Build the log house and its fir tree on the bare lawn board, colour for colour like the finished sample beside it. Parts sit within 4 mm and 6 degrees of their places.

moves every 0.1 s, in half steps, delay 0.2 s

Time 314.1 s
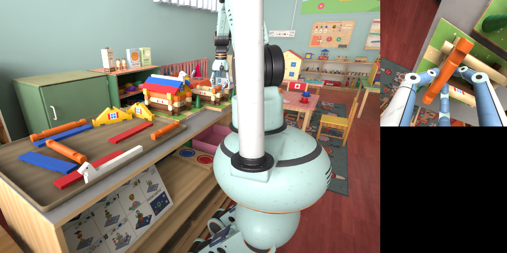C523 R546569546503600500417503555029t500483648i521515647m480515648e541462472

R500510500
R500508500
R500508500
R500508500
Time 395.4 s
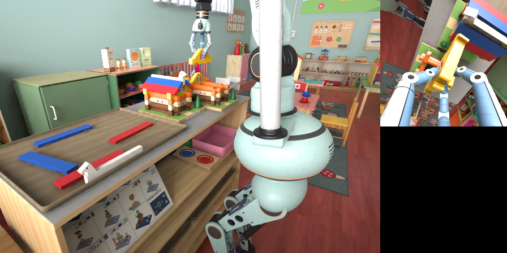C523 R523522534499600499419500559028t500480648i519513647m480512647e557434458

R581544544
R572560539501496498500
R554578531
R536588522
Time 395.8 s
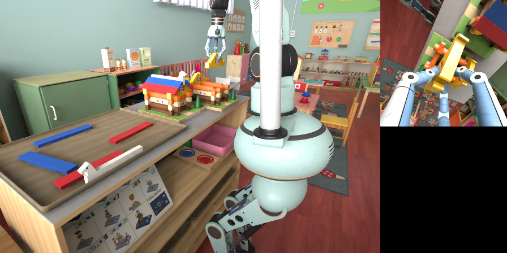C523 R541531544499600499417500555028t500480648i519513647m480512647e558435466

R521582511
R509566505
R502546501
R500526500
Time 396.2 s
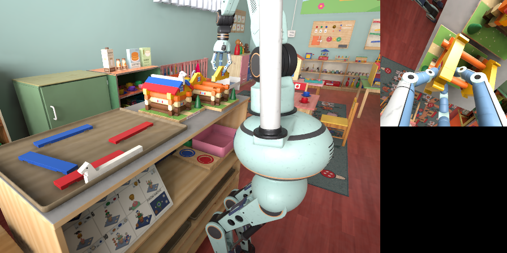C523 R546549547500600499416500555028t500480648i519513647m480512647e557439475

R500514500
R500508500
hold
R500502500
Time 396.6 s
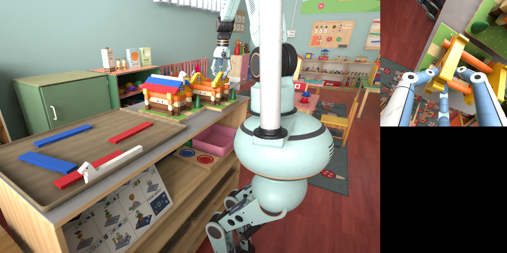C523 R546553547500600499416500555028t500480648i519513647m480512647e557440477

hold
hold
hold
R497502501501500498500
R496506500
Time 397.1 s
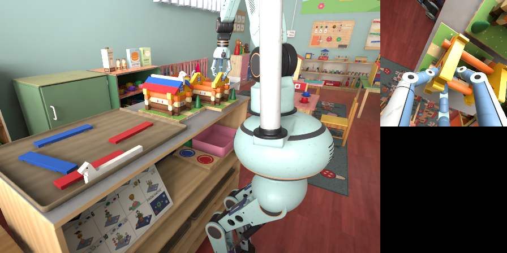C523 R546553547500600499416500555028t500480648i519513647m480512647e557440477

R496508500
R498508499
R500508500
R500508500
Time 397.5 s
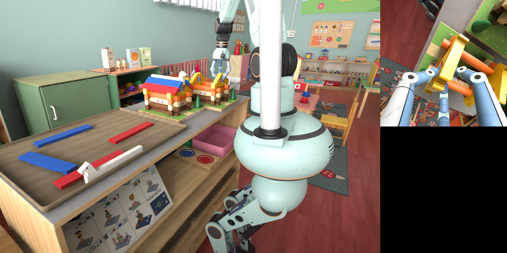C523 R546555547500600499416501555028t500480648i519513647m480512647e556441478

R500508500
R500508500
R500508500501498498500
R498506499
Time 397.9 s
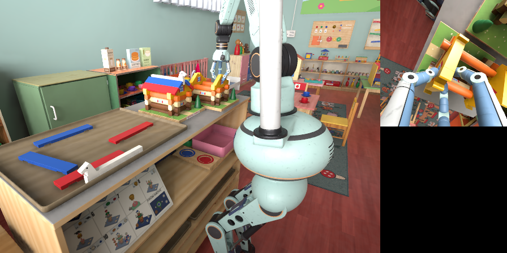C523 R546557547500600499416501555028t500480648i519513647m480512647e556441479

hold
R501502498
hold
hold
R500502500t500502499i501499500m500499499
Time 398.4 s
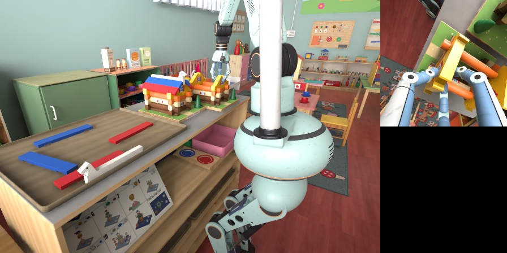C523 R546558547501600500416501554030t500479648i519514647m480513647e556441479

Rt500501500i500499500m500499500
Rt500499500i501500500m499500500
Rt500498500i503501500m497501500
Rt500496499i505502500m496502500
Rt500483498i515507499m485507499
Rt500481498i517508499m484508499
Rt500486499i512505499m489505499
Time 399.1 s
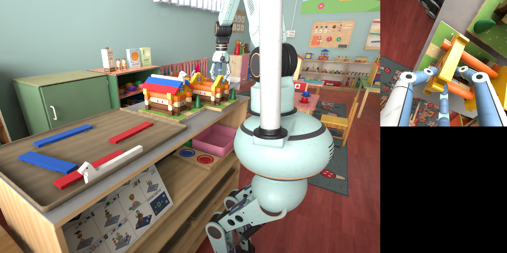C523 R546558547501600500416501554041t500473647i524516647m475515647e555441479

Rt500495500i504501500m497502500
hold
Rt500501500
R497498501
R496496503
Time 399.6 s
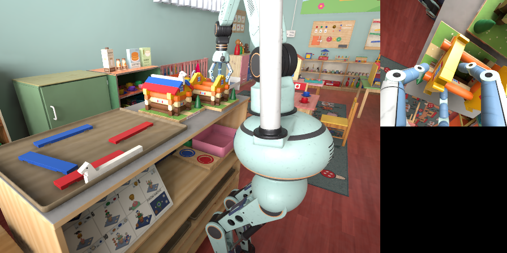C523 R546558547501600500416501554065t500460647i535520647m465520647e555441479

R497484501
R498468499
R496444498
R492424493
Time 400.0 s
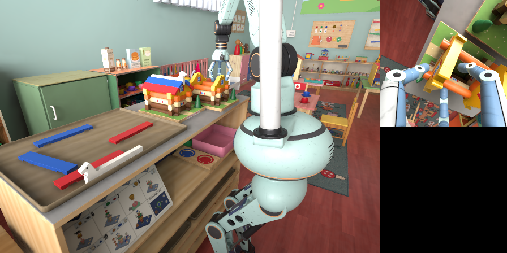C523 R545552547501600500416501554064t500460647i535520647m466520647e556440477

R479414480
R465410468
R450428450
R436448438497498501500
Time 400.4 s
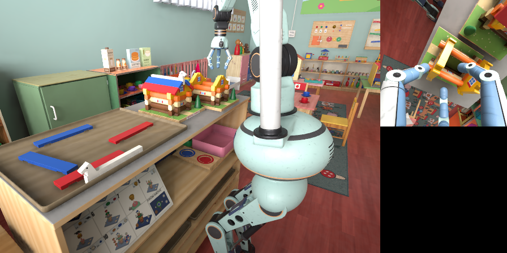C523 R539533542501600500416501554064t500460647i535520647m466520647e557436466

R429470430
R424488425
R423502424
R424512425499498502500
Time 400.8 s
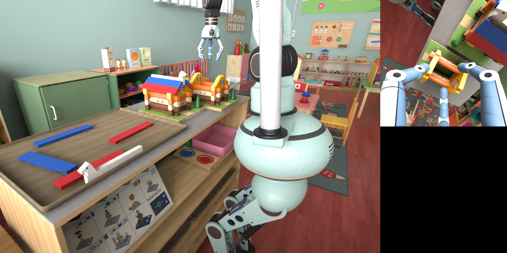C523 R525528528501600500416501554064t500460646i535520647m466520647e558433454

R423516424
R423516424
R424514425
R424514425
